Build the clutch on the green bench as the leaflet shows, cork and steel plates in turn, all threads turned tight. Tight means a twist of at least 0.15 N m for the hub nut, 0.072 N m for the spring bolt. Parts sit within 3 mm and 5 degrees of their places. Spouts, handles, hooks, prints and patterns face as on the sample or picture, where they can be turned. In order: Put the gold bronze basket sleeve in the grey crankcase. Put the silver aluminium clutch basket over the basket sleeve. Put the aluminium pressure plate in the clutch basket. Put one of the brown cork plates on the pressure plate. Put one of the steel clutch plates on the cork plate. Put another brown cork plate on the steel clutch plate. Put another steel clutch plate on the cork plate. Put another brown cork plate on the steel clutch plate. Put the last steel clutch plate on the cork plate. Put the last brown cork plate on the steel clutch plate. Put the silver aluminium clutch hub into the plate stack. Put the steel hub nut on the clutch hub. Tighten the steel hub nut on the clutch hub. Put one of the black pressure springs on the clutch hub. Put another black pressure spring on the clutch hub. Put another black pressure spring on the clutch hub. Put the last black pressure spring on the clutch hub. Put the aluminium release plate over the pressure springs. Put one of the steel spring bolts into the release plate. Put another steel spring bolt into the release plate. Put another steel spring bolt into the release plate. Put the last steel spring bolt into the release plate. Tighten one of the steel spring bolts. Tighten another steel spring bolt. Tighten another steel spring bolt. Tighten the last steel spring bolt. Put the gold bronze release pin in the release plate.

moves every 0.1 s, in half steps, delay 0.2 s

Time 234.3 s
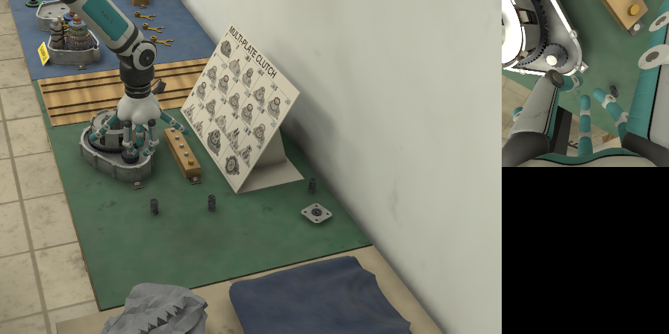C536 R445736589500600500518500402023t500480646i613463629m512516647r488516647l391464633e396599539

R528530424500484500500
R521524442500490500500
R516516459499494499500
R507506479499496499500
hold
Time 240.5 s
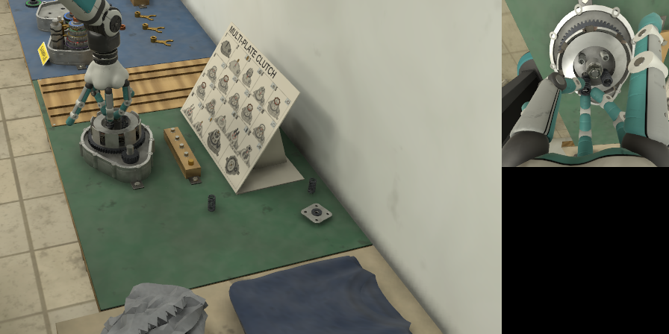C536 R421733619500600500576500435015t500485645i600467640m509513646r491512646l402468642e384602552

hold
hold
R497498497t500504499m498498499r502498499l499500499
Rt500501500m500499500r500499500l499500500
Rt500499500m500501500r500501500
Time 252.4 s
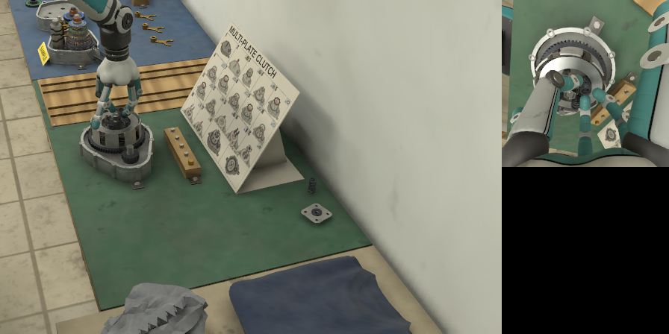C536 R426736632500600500600500492023t500481647i611464631m512516646r488516647l391465632e387611560

R499476496i501500499
R499470499
R499476499
R499488499
hold
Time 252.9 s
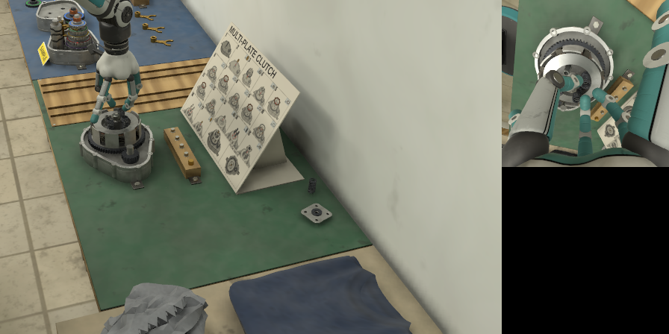C536 R426731632501600500600500492023t500481647i612464629m512516646r488516647l387463629e387609558

hold
hold
R499488496
R499478496
R500472497
R500476497
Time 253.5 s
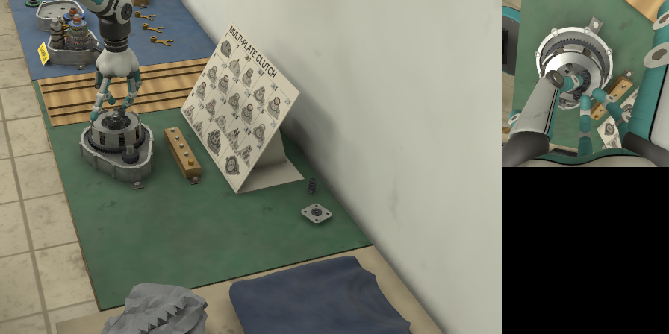C536 R426729632500600500600500492023t500481647i612464629m512516646r488516647l387463629e386608558

R499484499
hold
hold
hold
B503502500
B511509500
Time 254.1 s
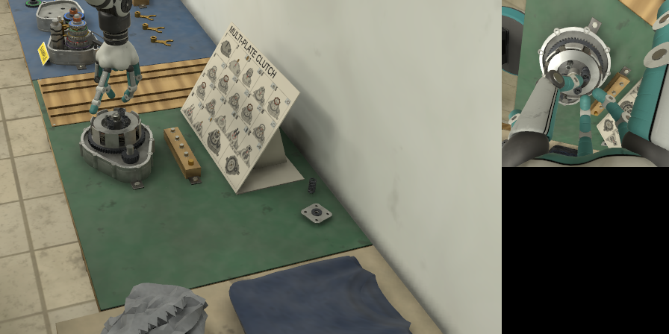C536 R426725632500600500600500491023t500481647i612464629m512516646r488516647l387463629e385606556

B522517500
B532525501
B540531501
B545535501
B545534500
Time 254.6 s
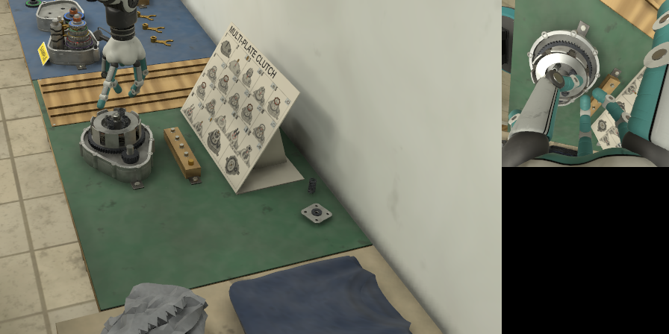C536 R431725641501600500600499492023t500481647i612464629m512516646r488516647l387463629e391607566

B541531500
R499496493500500500500 B534526500
B524519501
B513510500
hold
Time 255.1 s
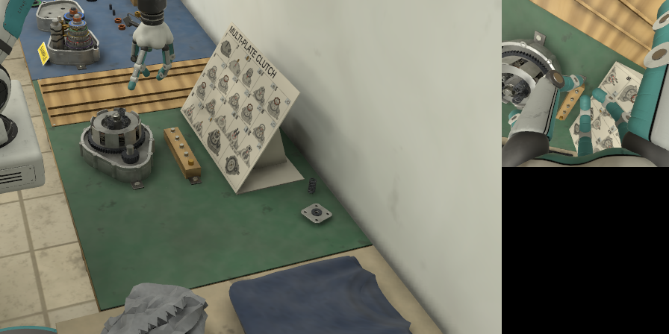C536 R446725666500600500600500492023t500481647i612464629m512516646r488516647l387463629e405606590

hold
hold
hold
hold
hold
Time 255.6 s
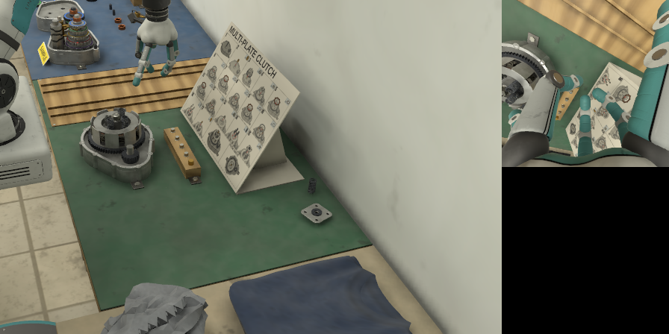C536 R447725668500600500600500492023t500481647i612464629m512516646r488516647l387463629e407606593

R499496496
hold
hold
hold
R500498480501496499500t500496500m502503500r498503500
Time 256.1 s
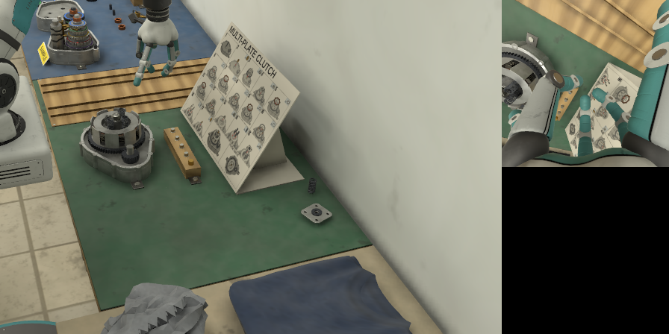C536 R447725669500600500600500492023t500481647i612464629m512516646r488516647l387463629e407606593

R501498459501492499500
R509498441503488497500t500497500
R517500429504482496500
R530502419504476493500
R542502412506472492500
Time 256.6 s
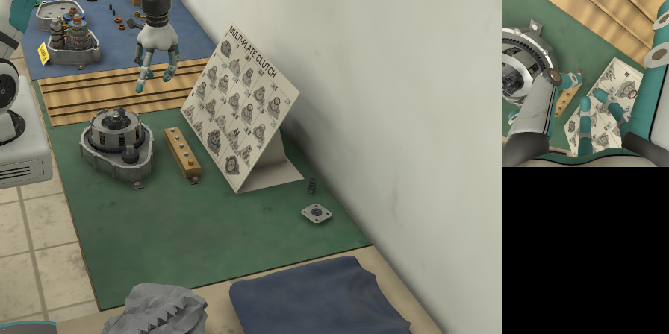C536 R449725660502600501600498499030t500477647i613464629m513519646r486519647l387463629e406602589

R554504410504470490500
R561506411504466490500
R561506414503464489500
R561506414504464487500
R561506414503462486500
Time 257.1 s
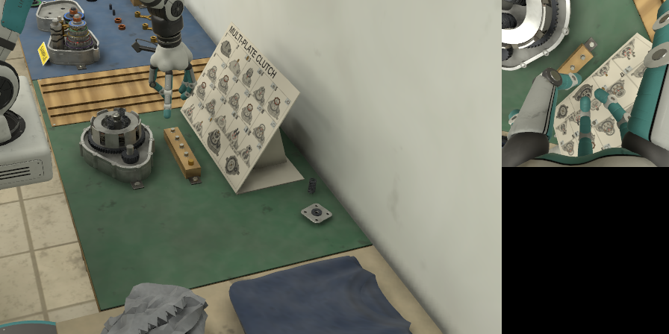C536 R463727637508599508596490527030t500477647i613464629m514519646r486519647l387463629e409595577

R564506414501460484500
R562506415503460483500
R561506414503460483500
R559506415500462483500
R558506419500464483500
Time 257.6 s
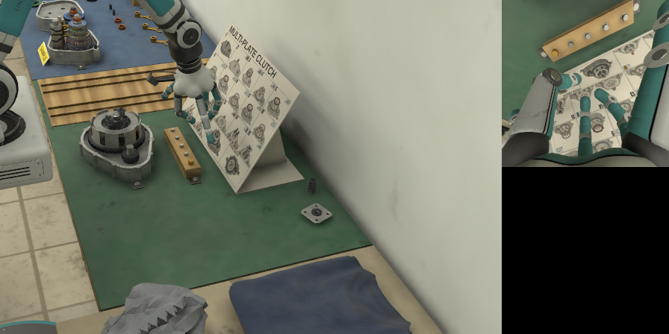C536 R480729615517597516578476558030t500477647i613464629m514519646r486519647l387463629e414593566

R552506425499466484500
R550504431499468484500
R548504432499470484500
R550506431497472483500
R550506431497472483500
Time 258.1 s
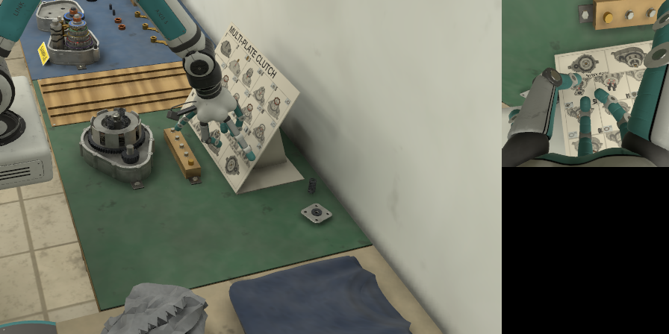C536 R495731596525594523552467579030t500477647i613464629m514519646r486519647l387463629e420593557

R552506431497470483500
R558508428497470483500
R565514432496470482500
R575520445496470482500
R578526459496474484500
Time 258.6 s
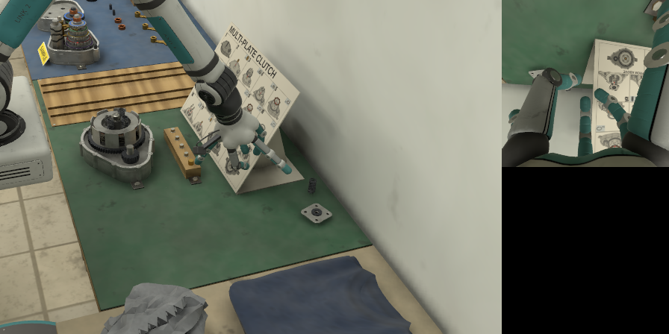C536 R511733578532590529525463589030t500477647i613464629m514519646r486519647l387463629e427596548

R572526473497480486500
R561522484497484489500
R547518493497488492500
R530512496497494494500
R513504496
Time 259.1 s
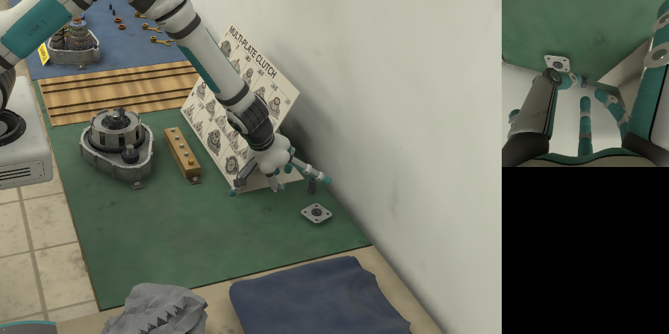C536 R529739570536587533503464593030t500477647i613464629m514519646r486519647l387463629e440607543

hold
R499498499501500499500
R497498500
hold
hold
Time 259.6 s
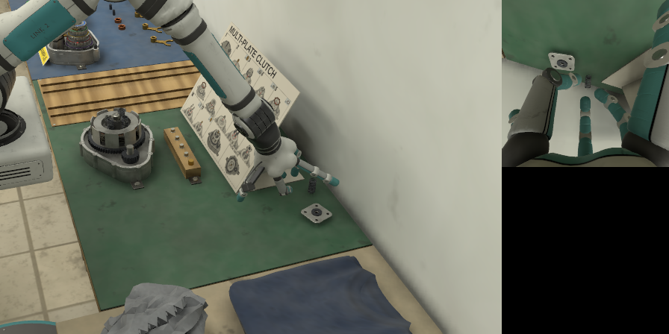C536 R533741569537587534499464593030t500477647i613464629m514519646r486519647l387463629e443610543

Ri496501503l498499498
Ri485505511l510503509
Ri485505511l512504510
Ri484505510l515505512
Ri484505509l516505510
Ri483505508l516505509
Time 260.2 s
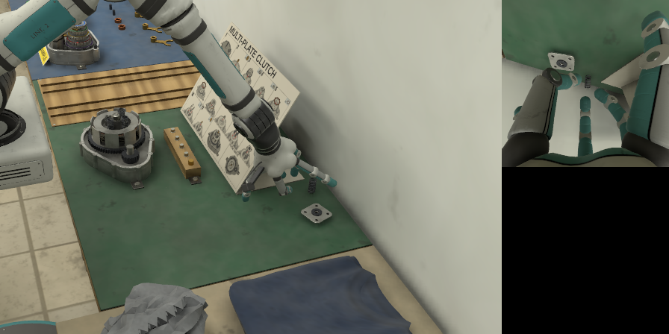C536 R533741569537586534499464593030t500477647i600468639m514519646r486519647l396466637e443609543

Ri483505507l517505509
Ri483506506l517506507
Ri483506505l517506506
Ri482506504l518506505
Ri482506503l518506504
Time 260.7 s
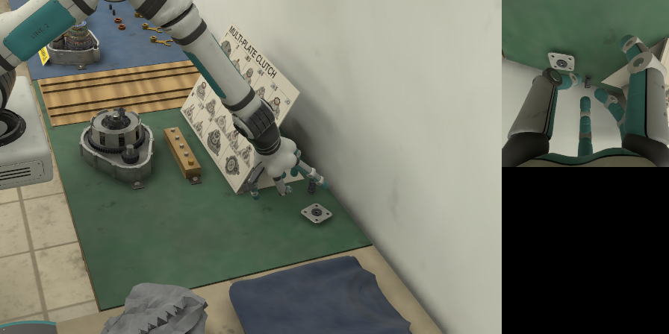C536 R533741569537586534499464593030t500477647i576475649m514519646r486519647l419474650e443609543

Ri482506501l518506503
R500498500i482506500l518506502
R508502511497500500500i482506499l518506501
R517508523496498501500i483505498l518506499
R528512537493496504500i483505497l515505499
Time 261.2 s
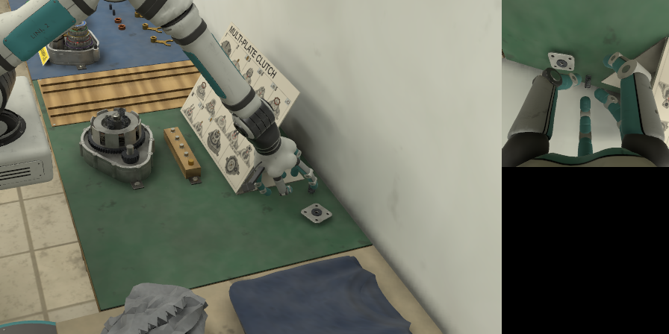C536 R533741570537587533499464593031t500477647i550484653m514519646r486519647l445482655e443610543

R534516545490496504500i485505496l511503498
R537518551487496504500i488504496l508503498
R535516550487494504500l506502498
R534514545489494503500l505502498
R530514538492496503500l505501497
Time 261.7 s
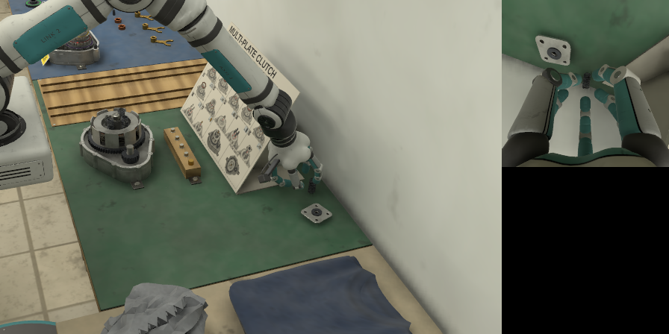C536 R542746581533591527497473596030t500477647i528491648m514519646r486519647l464489653e448617549

R521510530l505501497
R514506520497500500500l504501497
R506500508l505502497
R501498501
hold
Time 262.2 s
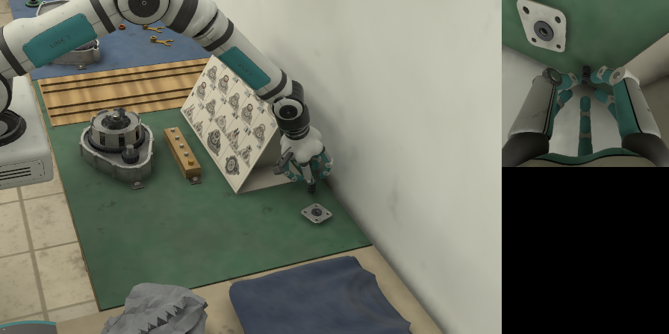C536 R548749589530593522495479598031t500477647i526492647m514519646r486519647l472491649e452626556

hold
R503510500500498500500
R507522501
R508526503
R506522503501500501500
R504516504
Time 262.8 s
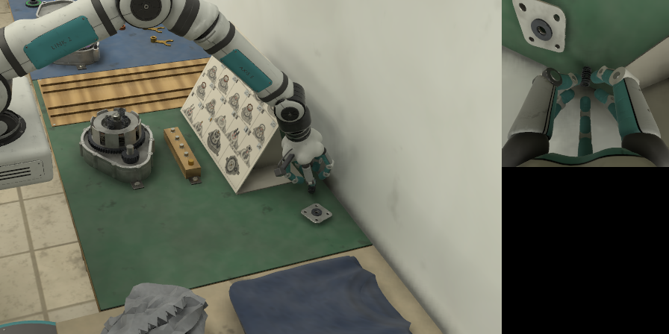C536 R549751590530593522494479598031t500477647i526492647m514519646r486519647l475492647e454628556

R503514503
hold
hold
hold
hold
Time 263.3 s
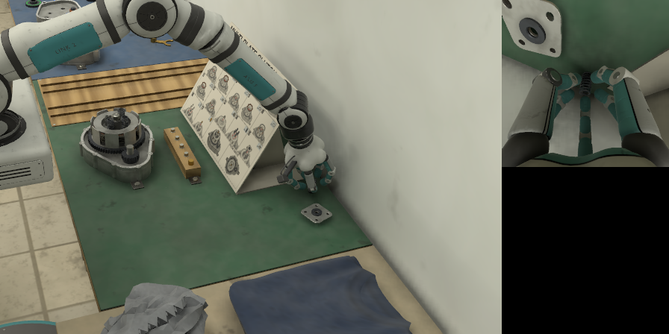C536 R550756591529593523494478597031t500477647i526492647m514519646r486519647l475492647e456633557

R499500496
R499502496
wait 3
Rt500503500m499498500r502498500
hold
Rt500504500
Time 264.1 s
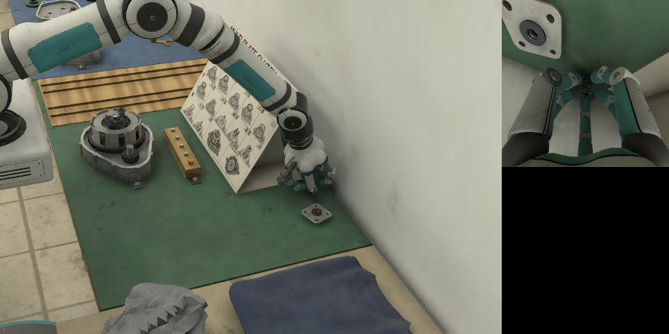C536 R550757591529593523494478597031t500477647i526492647m514519646r486519647l475492647e456633557

Rt500504500m498498500r501498500
Rr501498500
Rt500504500m498498500r501498500
Rt500504500m499498500r501498500
Rm499498500r502498500
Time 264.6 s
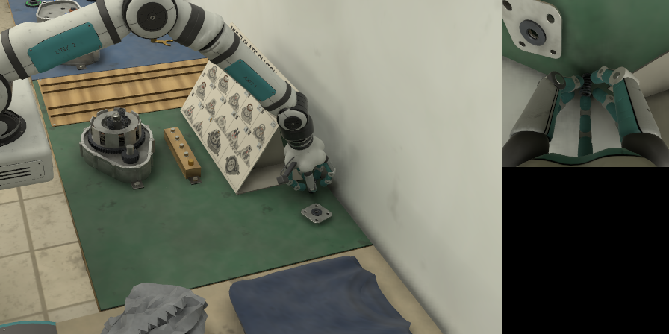C536 R550757591529593523494478597022t500482647i526492647m512516646r488516647l475492647e456633557

Rt500504500m499498500
Rt500504500
Rt500504499m498498500r501498500
Rt500504499
R499496499t500504499
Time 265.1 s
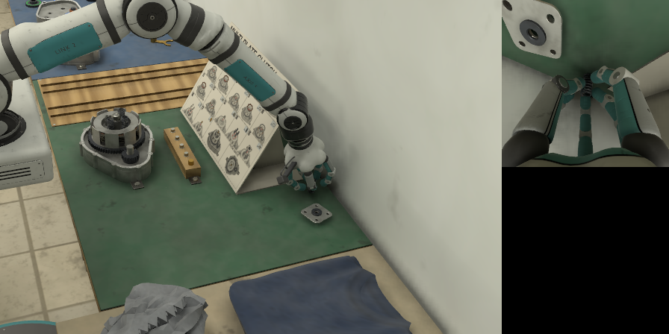C536 R550757591529593523494478597018t500486648i526492647m511515647r489516648l475492647e456633557

R494488497m499498500
R492480494t500505499
R487474487t500507498m499497500
R482470479
R472464466
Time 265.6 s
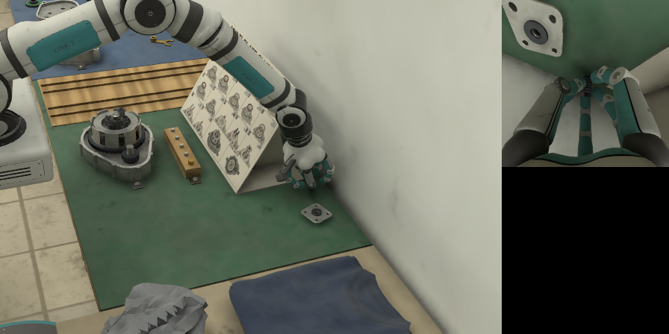C536 R549754590529593523494478597018t500487649i526492647m511516648r489515648l475492647e455631557

R460458455
R448456450
R438456452
R429460463
R422466473
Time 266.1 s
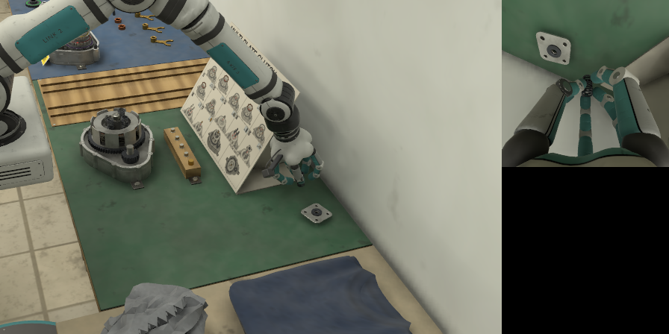C536 R539744580530593523494478597017t500489649i526492647m511516649r489516649l475492647e448618552

R418472480
R417474482
R419478479
R426482474
R455492472
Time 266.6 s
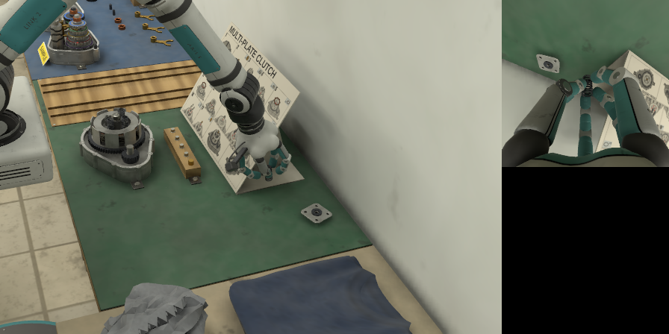C536 R518736573530593523494478597017t500489649i526492647m511516649r489516649l475492647e435602547

R482500473
R496502482
R500500492
hold
hold
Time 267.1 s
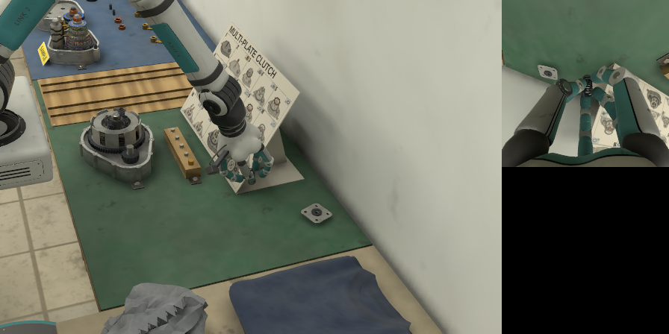C536 R510735567529593523494478597017t500489649i526492647m511516649r489516649l475492647e429597544

Rt500498500i502499500l498499500
Ri503499500l497499500
Ri505498502l495498502
Rt500499499i506498502l495498502
Ri506498502l495498502
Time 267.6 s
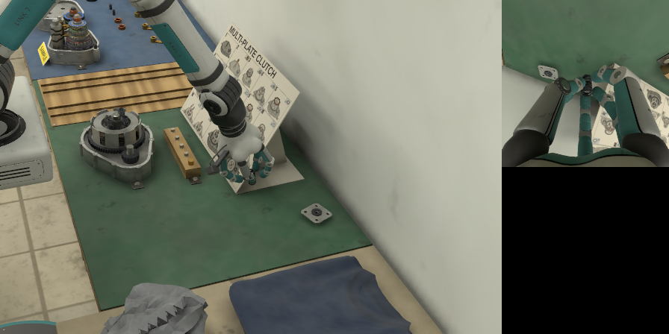C536 R511735567529593523494478597018t500486649i527491647m511515649r489515648l473491647e429597544

Rt500502498i506498501m498499500l494498502
Rt500507496i506498501r502499500l494498501
Rt500509495i506498501l494498501
Rt500508497i506498501l494498501
Rt500505498i506498501m499497499l494498501
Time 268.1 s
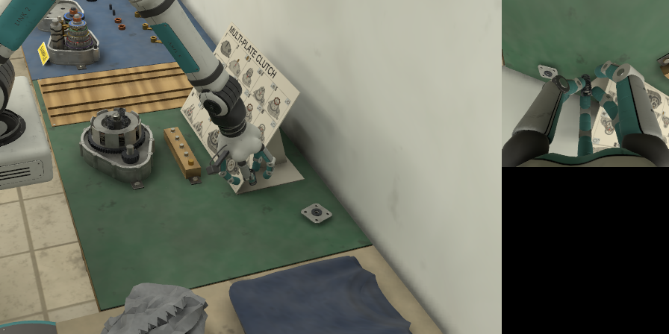C536 R511735567529593523494478597017t500487647i536488650m511515650r489515649l465488650e429597544

Rt500504499i506498501r501496499l494498501
hold
R496496501
R489490511500506500500
R480482525501512501500
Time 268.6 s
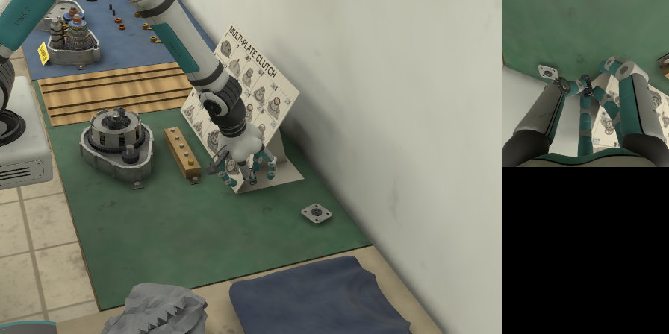C536 R511735567529593523494478597017t500489647i543486651m512516650r488515650l457486651e429597544

R470478538501518504500
R460476545503522506500
R452476548503528506500
R443478548504532507500
R439484544504534507500
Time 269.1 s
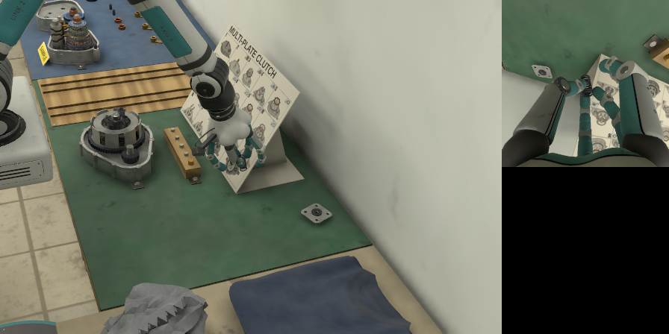C536 R503730576530593519509477597017t500489647i544486651m512516650r488515650l457486651e423593548

R438490540504536507500
R439492535504536507500
R441494534504536507500
R439494532506538506500
R438494534504538504500
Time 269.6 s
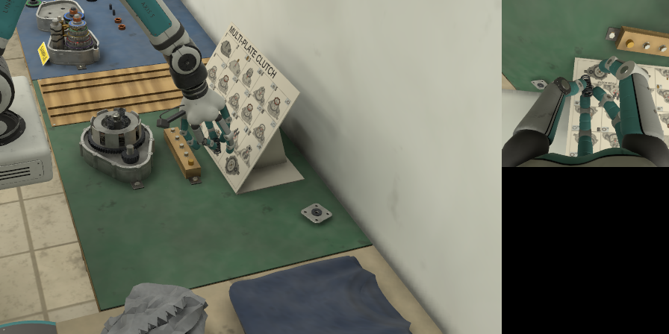C536 R487727587529595513540476588017t500489647i544486651m512516650r488515650l457486651e412588553

R438494534504538504500
R436494535504542504500
R435494537504544504500
R434494538506546503500
R431494538506546503500
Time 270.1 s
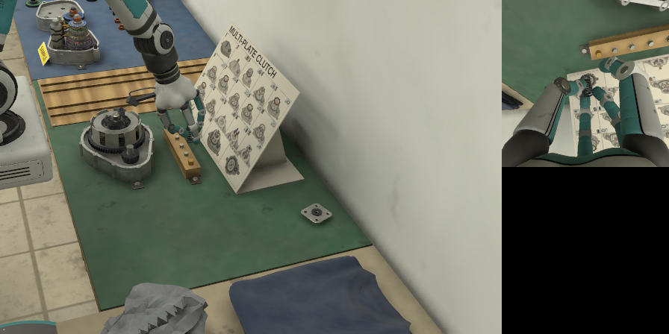C536 R471726597529595505570475567017t500489647i544486651m512516650r488515650l457486651e403585556

R431494538506546503500
R431494538506546500500
R431494538506544500500
R431494538506544500500
R432494540506542500500
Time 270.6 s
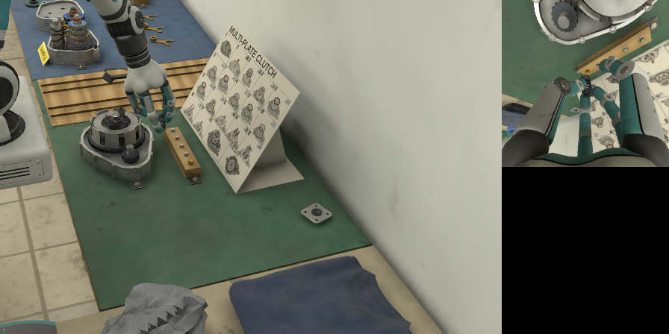C536 R452725608529596497591473532017t500489647i544486651m512516650r488515650l457486651e396584560

R432494540504542499500
R431494538504540499500
R431494538504538499500
R431498538503534497500
R435502537503532497500
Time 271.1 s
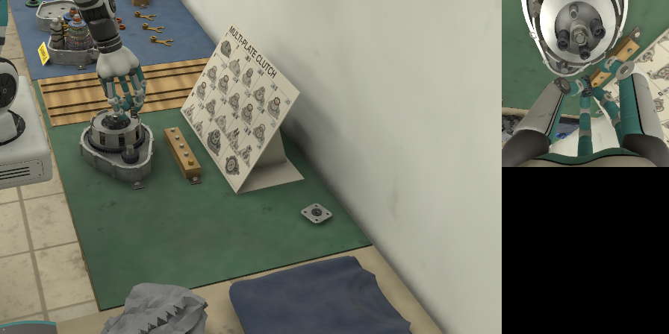C536 R434723618528595489596471495017t500489647i544486651m512516650r488515650l457486651e390585565

R442506532503528497500
R452508528503522497500
R466514520501514499500
R480518511501508501500
R492520503501504501500
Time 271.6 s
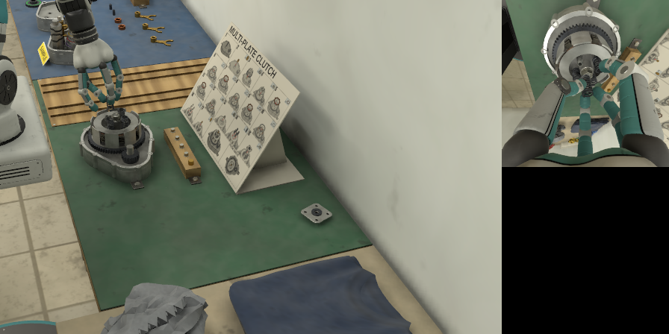C536 R418725628528595484590468470017t500489647i544486651m512516650r488515650l457486651e385587573

R496518499
R500512497
R500504497
hold
hold
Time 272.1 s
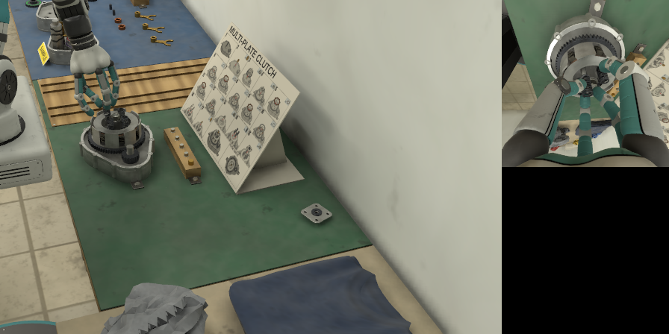C536 R416730629527595484589469468017t500489647i544486651m512516650r488515650l457486651e386589577

Rt500502499i502499499l498499499
Ri506498501l494498501
hold
Rt500504498i506498500l494498500
Rt500505497i506498500l494498500
Rt500506497i506498500l494498500
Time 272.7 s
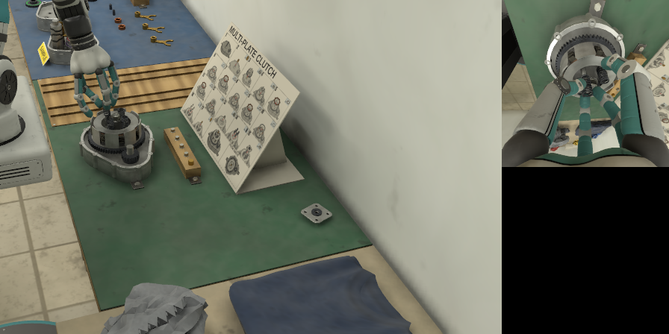C536 R416729629527595484589469468017t500488647i548484652m512515650r488515649l453484652e386589577

Rt500507496i506498500l494498500
Rt500508496i506498500l494498500
Ri506498500l494498500
hold
hold
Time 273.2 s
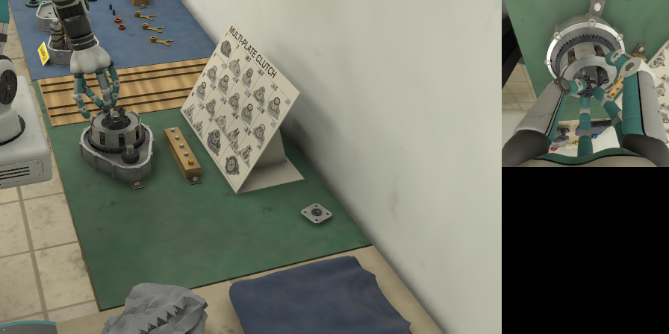C536 R416729629527595484589469468017t500490647i557481651m512516650r488515650l444481652e386589577

hold
hold
hold
hold
hold
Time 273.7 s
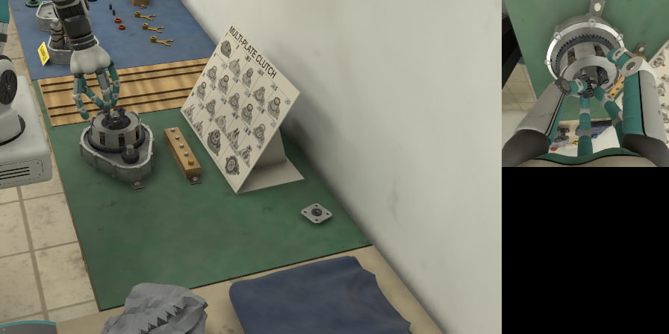C536 R416729629527595484589469468017t500491646i560480652m512517651r488515650l441480652e386589577

R499500496504500493500
R497502494508500489500
R497504494508500492500
R500506497
R501506499
